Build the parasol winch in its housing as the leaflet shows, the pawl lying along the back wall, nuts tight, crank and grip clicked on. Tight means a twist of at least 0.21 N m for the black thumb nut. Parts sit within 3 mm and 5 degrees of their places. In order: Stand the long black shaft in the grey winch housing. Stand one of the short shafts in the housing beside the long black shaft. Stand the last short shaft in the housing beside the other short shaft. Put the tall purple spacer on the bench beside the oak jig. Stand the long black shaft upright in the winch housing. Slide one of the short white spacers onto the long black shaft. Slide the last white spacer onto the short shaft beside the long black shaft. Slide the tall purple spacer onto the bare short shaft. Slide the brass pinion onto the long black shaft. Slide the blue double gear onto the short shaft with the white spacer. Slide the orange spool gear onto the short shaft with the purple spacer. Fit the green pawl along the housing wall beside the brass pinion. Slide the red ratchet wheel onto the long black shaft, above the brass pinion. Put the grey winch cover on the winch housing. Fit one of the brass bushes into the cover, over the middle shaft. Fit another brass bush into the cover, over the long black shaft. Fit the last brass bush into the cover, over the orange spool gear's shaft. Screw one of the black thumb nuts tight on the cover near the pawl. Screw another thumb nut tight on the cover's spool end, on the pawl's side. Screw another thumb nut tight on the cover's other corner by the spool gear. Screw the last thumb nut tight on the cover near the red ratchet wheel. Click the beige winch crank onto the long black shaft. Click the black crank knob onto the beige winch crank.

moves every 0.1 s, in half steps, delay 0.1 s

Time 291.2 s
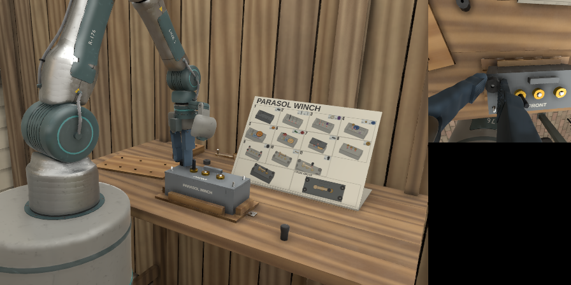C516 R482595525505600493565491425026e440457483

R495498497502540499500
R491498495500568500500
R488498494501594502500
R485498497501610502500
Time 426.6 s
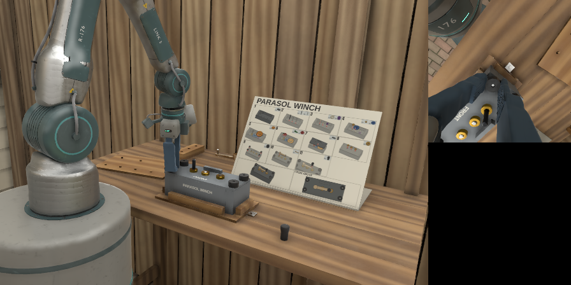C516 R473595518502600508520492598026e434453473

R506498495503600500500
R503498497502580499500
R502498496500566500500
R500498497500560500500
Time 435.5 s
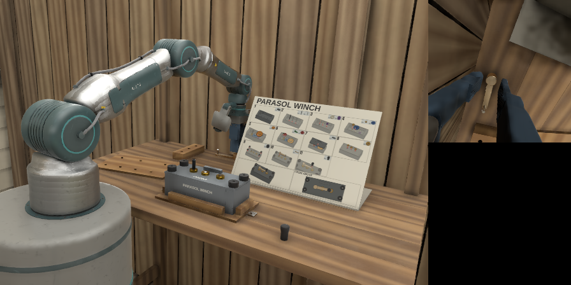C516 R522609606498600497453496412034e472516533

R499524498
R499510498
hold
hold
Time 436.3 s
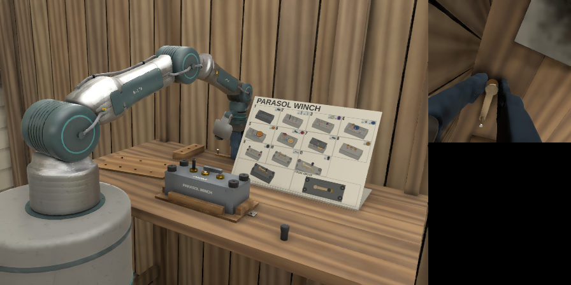C516 R523615607498600496454496411023e472520534

hold
hold
R497482497
R497462497
R497432497
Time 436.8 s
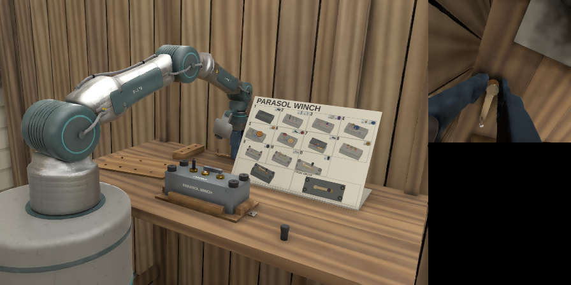C516 R523613607498600496454496411023e472520534

R499412496
R494396492501506502500
R486396486501518502500
R472402474500538500500
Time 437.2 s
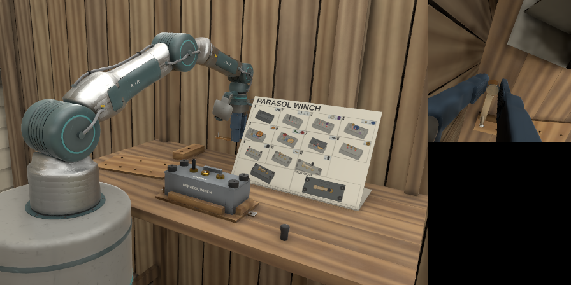C516 R522595606498600497451497413023e471511531

R457414463498556501500
R447432453498570501500
R444448450500578503500
R446460446500580503500
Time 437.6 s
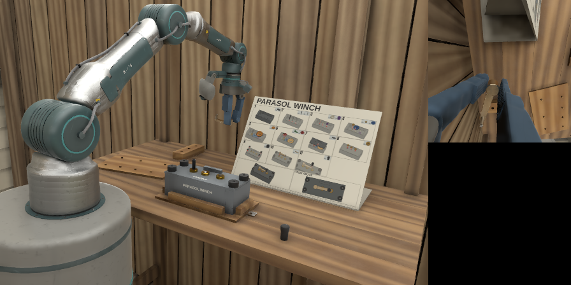C516 R513578598497600498418497443023e464493523

R452464441500578503500
R461470436500578503500
R469472433500580503500
R475476428500580503500
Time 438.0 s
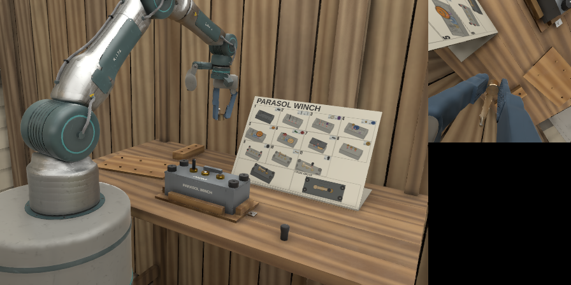C516 R503572586496600500400496499023e456477512

R483478424500580503500
R487482420498580501500
R489484419498580501500
R490484418500578500500
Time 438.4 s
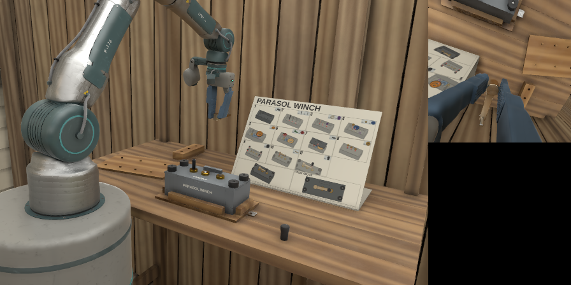C516 R500568569496600503418495557023e450466499

R492482419500578500500
R492482419500580500500
R490486418500580500500
R489490414500578500500
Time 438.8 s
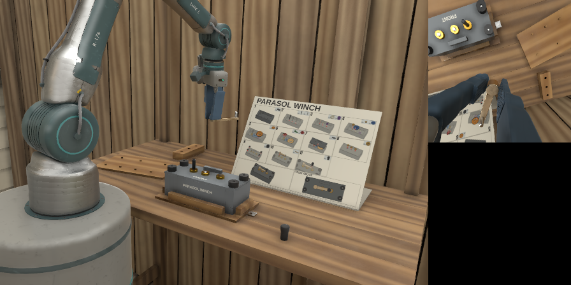C516 R498565552498600505464494593023e444459486

R490496411500578500500
R488510405500576500500
R484524400498572501500
R481538403498560501500
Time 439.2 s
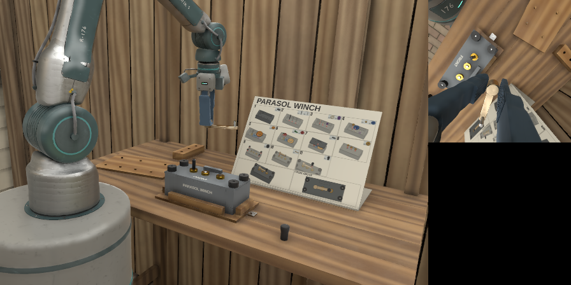C516 R496566532501600506522494597023e436454473

R480552411498546501500
R482558427499528498500
R485556443499514498500
R487540462497506500500
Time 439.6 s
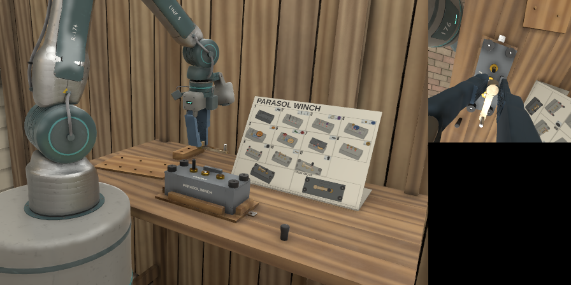C516 R492578515503600506550493587023e432452467

R491524479
R495510491
hold
hold
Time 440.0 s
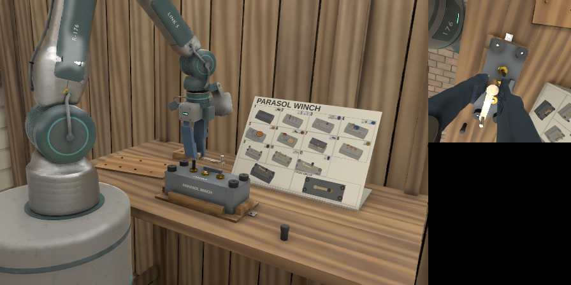C516 R491583511503600505551494586023e434452467

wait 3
R498500501
hold
R497498500
hold
hold
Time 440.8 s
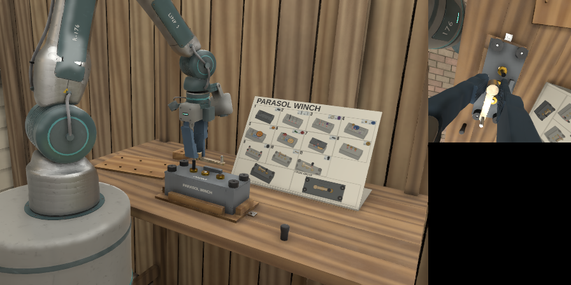C516 R491583511503600505551495586023e434452467

hold
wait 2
R493498511
R490500523502500499500
R488502530
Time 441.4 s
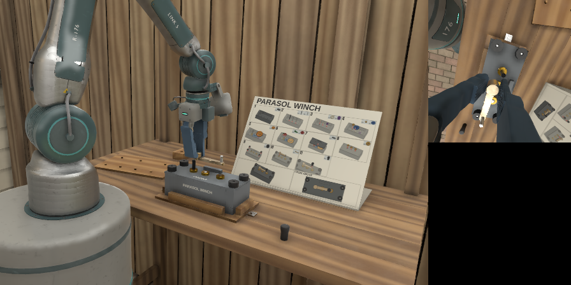C516 R490583512503600505551495586023e434452467

R487504528503498500500
R491508518
R497514505
R497516500500500500500
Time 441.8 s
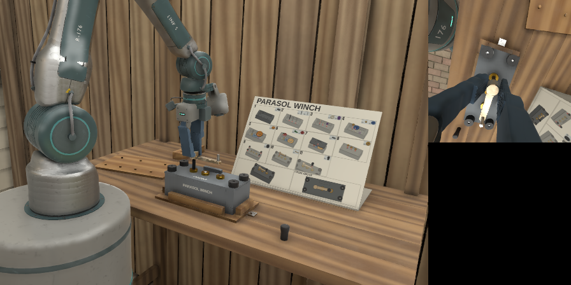C516 R488584518503600506550494586023e435453470

R499514498
R499506498
hold
hold
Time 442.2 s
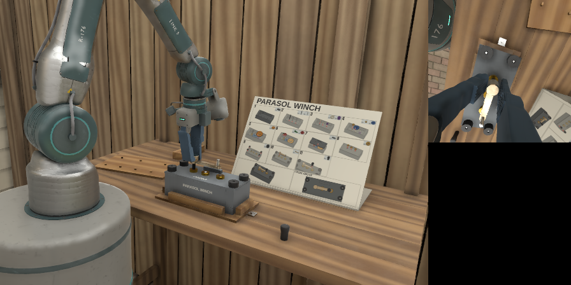C516 R488588518503600506550494586023e437453472

R498502501
R498508501
R500508500
R499506498500500500510
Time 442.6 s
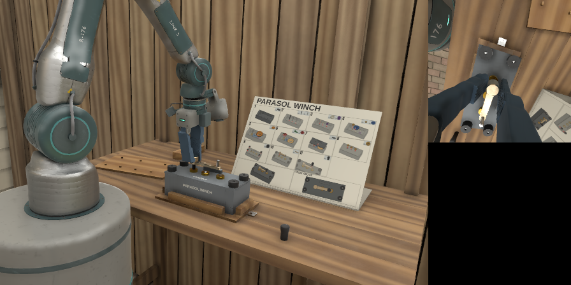C516 R488589518503600506550494586023e438454472

R499502498500500500506
hold
hold
hold
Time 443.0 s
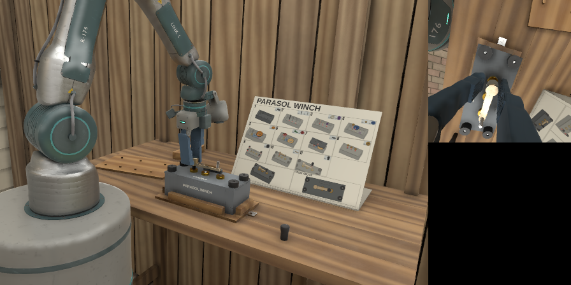C516 R488590518503600506550494586029e439454473

hold
R499486498
R500474500
R497466497
R495466491498500501500
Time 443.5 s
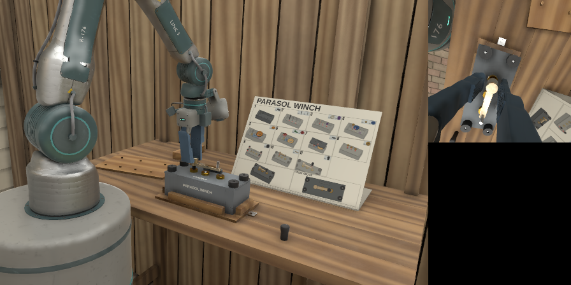C516 R488587518503600506550494586029e437453472

R491478479493500503500
R489494470491500505500
R491508476493500503500
R494514487
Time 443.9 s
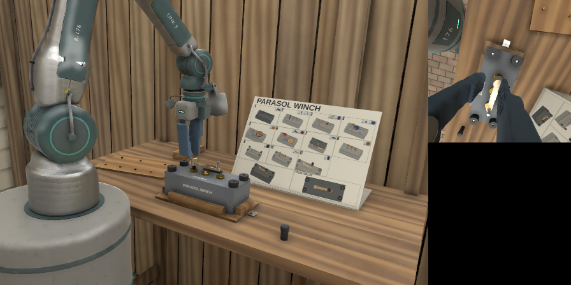C516 R487583514501600502550498586029e434452469

R496518495
R496516498
R496520498
R496524498
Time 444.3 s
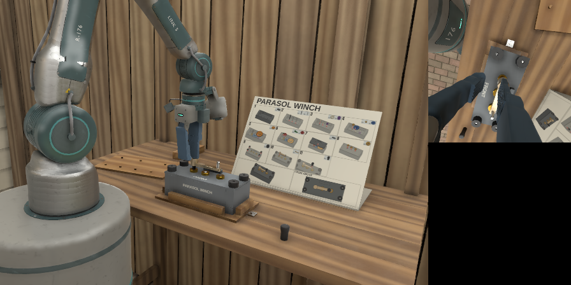C516 R486585513500600500550499586029e435453470

R497524497
hold
hold
R496514498
R496502498
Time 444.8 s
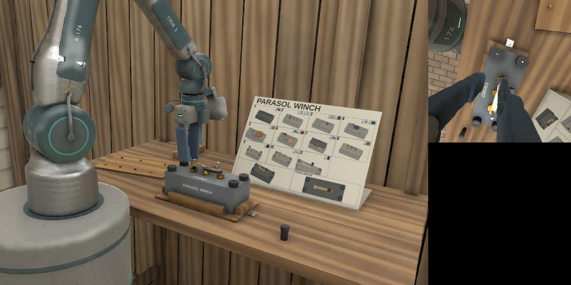C516 R487585513501600501550499586029e435453470

R499488498
R500474497
R507466489500492500500
R519468479500482500503
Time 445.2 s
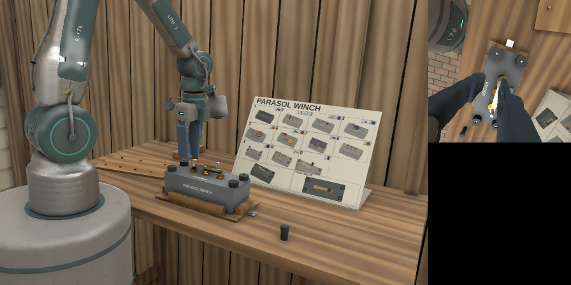C516 R487583513500600500550500586029e434453469

R543482461500466500503
R562498443500450500503
R571506432499442498500
R573510428499438498500
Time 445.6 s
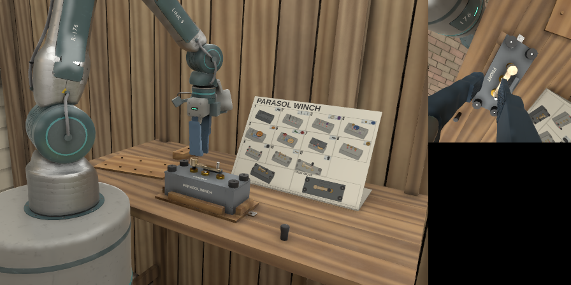C516 R495580505499600501528499596032e435452466

R573514428499438498500
R574520430499440498500
R573528431497442497500
R571534432497442497500
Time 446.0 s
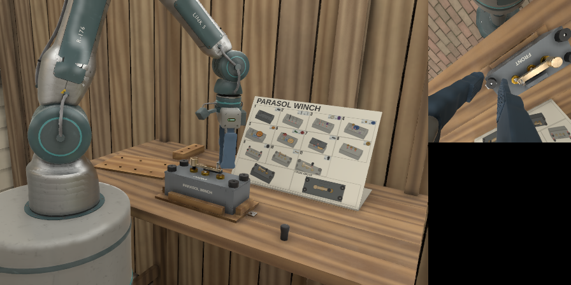C516 R511583490499600501482499598032e445455465

R570538434497444497500
R568540435499446498500
R570540436499446498500
R568538438497448497500
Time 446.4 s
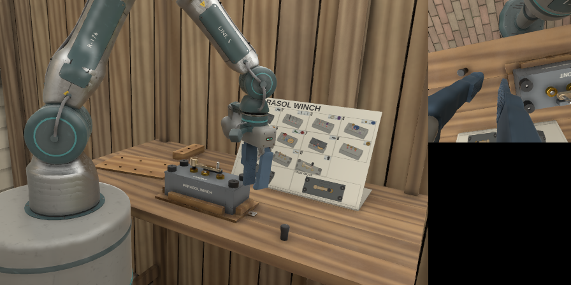C516 R527591476499600501444499583032e460460463

R560534444497452497500
R549528453497460497500
R534520465499472498500
R519512479499484498500
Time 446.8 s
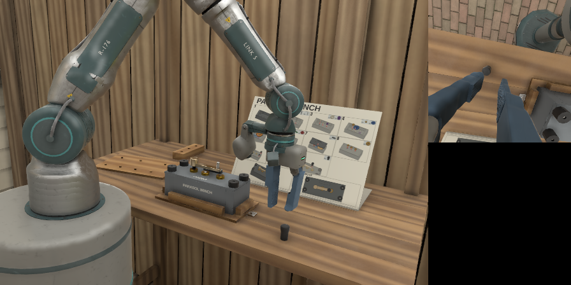C516 R540599464499600501418499558032e473467459

R508504491499492498500
hold
hold
hold
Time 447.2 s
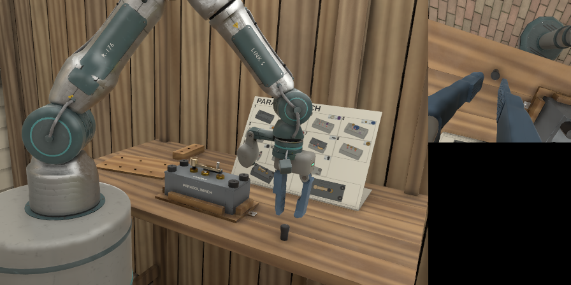C516 R543601461500600500414499551032e476469458

hold
hold
R497496503
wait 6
R496498498500492500500
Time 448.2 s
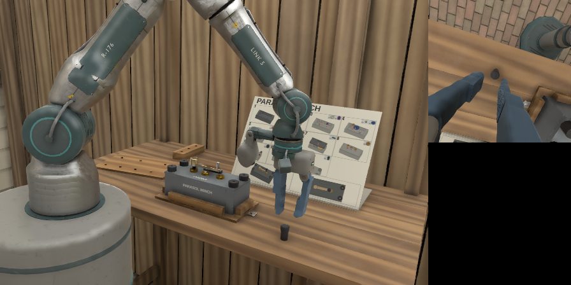C516 R543601462500600500414500551032e476469458

R495498497500482500500
R495498497500474500500
R495496497499468498500
R495496497499466498500
